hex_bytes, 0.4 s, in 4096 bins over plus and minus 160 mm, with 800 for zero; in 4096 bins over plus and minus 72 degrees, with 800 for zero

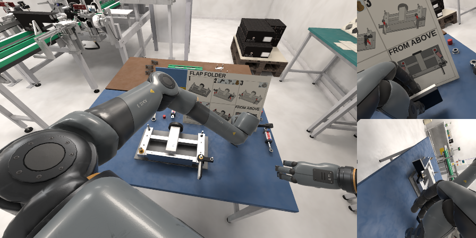R 387 502 184, 9 86 50, -99 1 15, 28, tips 17 24 123, 26 70 125, 6 69 124, -13 41 67. L 324 599 442, 24 97 -1, -3 0 -100, 6, tips 16 -36 123, 25 -58 124, 6 -58 124, -13 -40 60. Base. Head 31 49. Camera 658, 0 76 65, 100 0 0

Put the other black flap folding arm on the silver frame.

800800800800800800B428008008008008008008008008008008008007FA87943D7E97DF8CBFFF7FC80680E8008008008008008007FF7F37E7800800800800800
